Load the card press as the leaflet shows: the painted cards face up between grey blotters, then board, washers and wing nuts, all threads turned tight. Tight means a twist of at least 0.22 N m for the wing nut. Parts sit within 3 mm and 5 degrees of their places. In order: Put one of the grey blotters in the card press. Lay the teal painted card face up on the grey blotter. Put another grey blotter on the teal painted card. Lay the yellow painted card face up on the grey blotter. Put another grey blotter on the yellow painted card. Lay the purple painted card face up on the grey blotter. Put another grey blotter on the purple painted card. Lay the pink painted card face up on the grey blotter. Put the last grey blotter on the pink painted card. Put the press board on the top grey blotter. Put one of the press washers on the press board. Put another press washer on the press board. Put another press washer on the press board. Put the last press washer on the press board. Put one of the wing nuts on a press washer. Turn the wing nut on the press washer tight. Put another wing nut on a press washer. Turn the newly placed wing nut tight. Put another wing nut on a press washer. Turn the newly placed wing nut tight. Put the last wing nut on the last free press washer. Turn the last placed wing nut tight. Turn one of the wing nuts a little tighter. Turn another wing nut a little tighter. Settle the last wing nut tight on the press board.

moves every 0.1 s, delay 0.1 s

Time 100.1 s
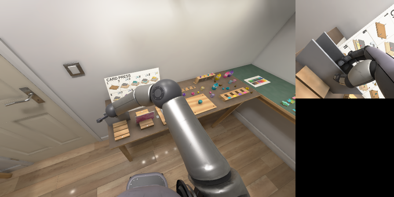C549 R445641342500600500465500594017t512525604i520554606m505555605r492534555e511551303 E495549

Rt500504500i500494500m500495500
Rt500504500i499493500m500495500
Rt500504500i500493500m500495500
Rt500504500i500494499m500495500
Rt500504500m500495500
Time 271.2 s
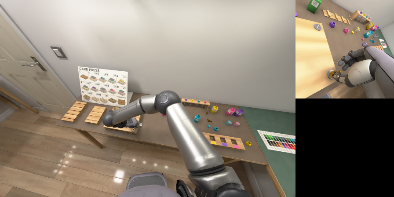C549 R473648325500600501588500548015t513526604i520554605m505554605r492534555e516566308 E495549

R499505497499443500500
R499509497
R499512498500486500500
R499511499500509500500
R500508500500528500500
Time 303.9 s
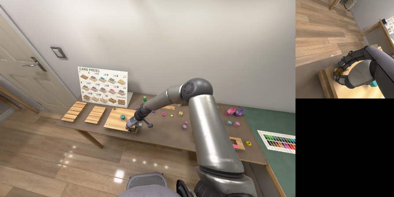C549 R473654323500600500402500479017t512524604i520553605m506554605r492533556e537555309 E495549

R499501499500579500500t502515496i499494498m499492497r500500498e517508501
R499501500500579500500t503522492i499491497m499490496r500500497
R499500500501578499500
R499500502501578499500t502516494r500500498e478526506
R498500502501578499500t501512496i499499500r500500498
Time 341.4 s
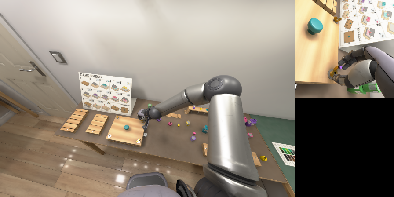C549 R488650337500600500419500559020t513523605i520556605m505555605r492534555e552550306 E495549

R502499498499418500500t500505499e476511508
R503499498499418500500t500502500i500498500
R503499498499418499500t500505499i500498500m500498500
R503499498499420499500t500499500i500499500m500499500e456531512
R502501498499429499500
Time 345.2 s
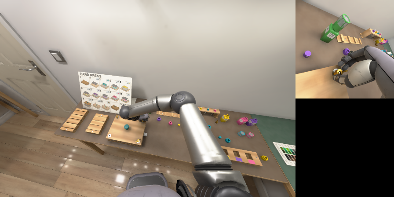C549 R489653338500600500594500534017t512524605i520553605m505554605r492534555e530573311 E495549

R501499499500582500500
R501499498501581500500m501499500
R501499498500581499500
R501500498500581499500t502502500
R501500498500581500500m500498500
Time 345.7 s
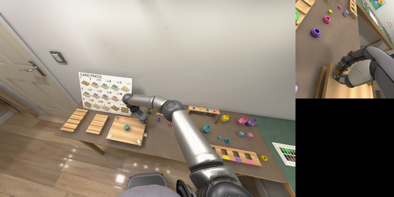C549 R490654338500600500573500432015t513526604i520553605m506554605r492534555e524584310 E495549

R501500497500581500500
R500500497500581500500t502501500
R500499497500581500500m499498499
R499499498500580500500
R499499498500576500500
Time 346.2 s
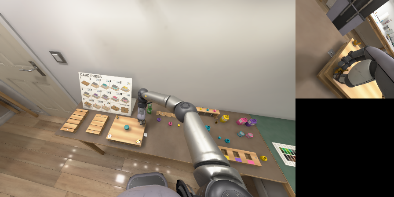C549 R490655337500600501474501403015t513526604i520553605m506554606r492534555e541587310 E495549

R498498498499565501500
R498498498499551501500t501500500
R498499498500533501500
hold
Rt501500500m500497499
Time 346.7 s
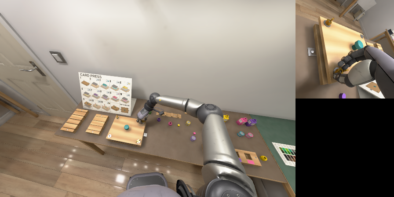C549 R489654337500600500411500454015t513526604i520553605m505554605r492534555e561585306 E495549

R499499499t501500500
hold
hold
R500496499500490500500t500498500i500502500m500500499
R500494500500478500500t500497500
R500490500500460500500i500502500m500501499
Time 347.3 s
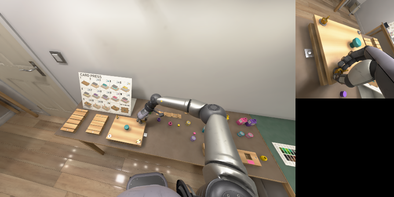C549 R489654337500600500409500458016t513525605i520554605m505554605r492534555e563584306 E495549

R500488500500445500500t500499500
R500488500500432500500m500502501
R499490500500425500500
R499493501499421500500
R499495501499419499500
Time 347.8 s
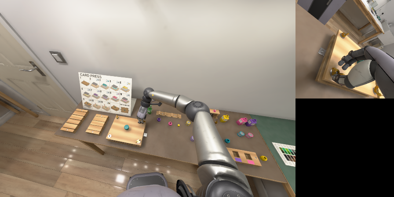C549 R490651337500600501458501409020t513523605i520555605m505555605r492534555e546585310 E495549

R499497501499418499500
R499497501500418499500
R498498501500418499500e471481498
R499498501500418499500
R499499500500418499500
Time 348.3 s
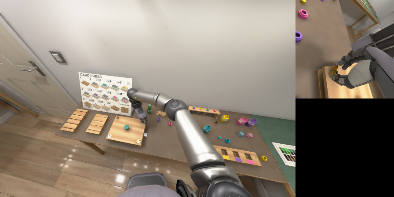C549 R490650338499600500561501421020t513523605i520555605m505556605r492534555e526582310 E495549

R499499500499418499500
R498500499499418499500
R498499499499418499500
R498499498499418500500
R498499497499418500500
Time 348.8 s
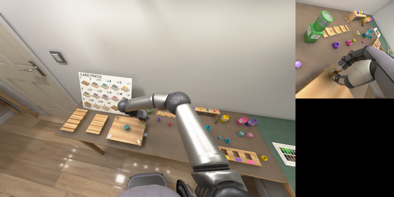C549 R489650338500600500598500518020t513523605i520555605m505556605r492534555e527571311 E495549

R498499496499419500500
R498500496500419500500
R498500496500419500500
R499499495500418500500
R499499495499418500500e548479488
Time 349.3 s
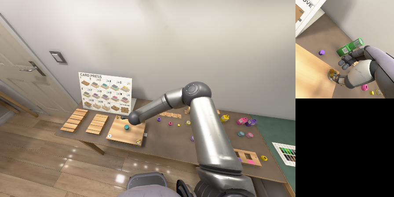C549 R488650338500600500529500596020t513523605i520555605m505556605r492534555e540558310 E495549

R500499495499418500500
R500499496500418500500
R501499497500418501500
R501499498500418501500
R502499498500418500500t500501500
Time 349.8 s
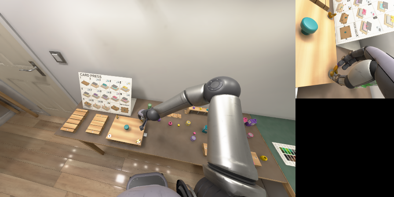C549 R488650337500600500428500570020t513523605i520555605m505556605r492534555e553551306 E495549

R502499498500418500500t500506499i500498500m500497499r500500499
R503499498499418500500t500502500m500498500r500501500e468516510
R503499498499418499500t500505499m500498499r500500499
R503499498499420499500t499499500m500500501r500500501
R502501498499429499500
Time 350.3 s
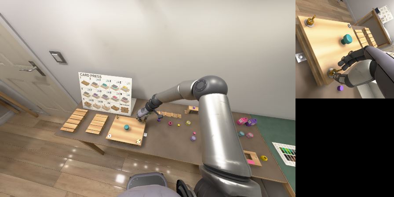C549 R489650337500600501405500468015t513526604i520554605m505554605r492534555e543553308 E495549

R501503499498442499500
R501503499499462499500
R500502499499480500500m500500499
hold
hold
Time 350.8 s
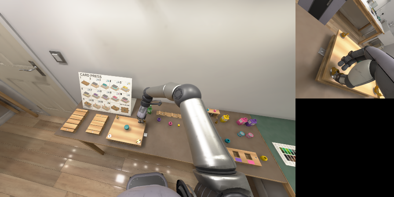C549 R490651337500600500451500413016t512525604i520554605m505554606r492534556e532563311 E495549

hold
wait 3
R499499498
hold
hold
hold
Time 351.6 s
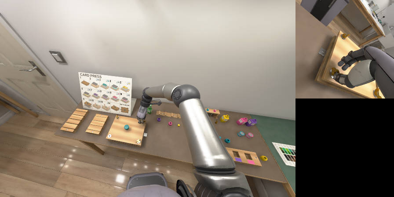C549 R490651337500600500453500412016t512525604i520554605m505554605r492534556e531563311 E495549

R500504499500502500500
R500509499500506500500
R500510498500517500500
R499508498500531500500
R499503498501549500500
R498501498501564500500
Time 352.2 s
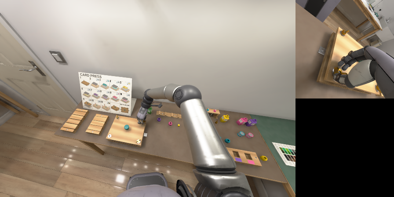C549 R490654336500600500441500419016t512525604i520554605m505554605r492534556e534563311 E495549

R498499499500574500500
R498499499500579500500
R498499500500580500500
R498499500500581500500t501501500m500499500
R499499500500581500500e529506495
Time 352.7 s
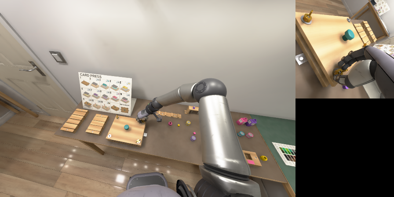C549 R488654336500600500400500500017t511524604i520554605m506554605r492534556e548554308 E495549

R500499500500581499500t502502500
R501500500500581499500
R501499500500581498500t503503500e489527509
R500500501501581499500
R500499501501581499500t503502500m499498500
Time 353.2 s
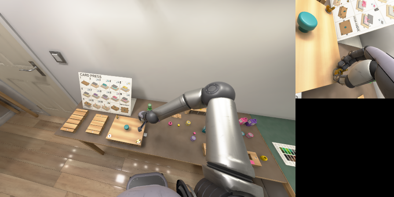C549 R488654337500600499453501588017t512524605i520554605m506555605r492534556e553558308 E495549

R500500501501581499500
R500499500501581499500m499498500
R500499500501581499500
R500499499501581499500e460534501
R500500499500581499500
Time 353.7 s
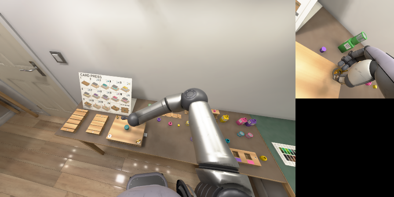C549 R489655338499600500556501583017t513524605i520554605m505554606r492534556e538569312 E495549

R501500499500581499500m501498499
R501500499500581499500e470524495
R501500498500580499500t501502499
R501499498500580499500m500499499
R501499498500580500500
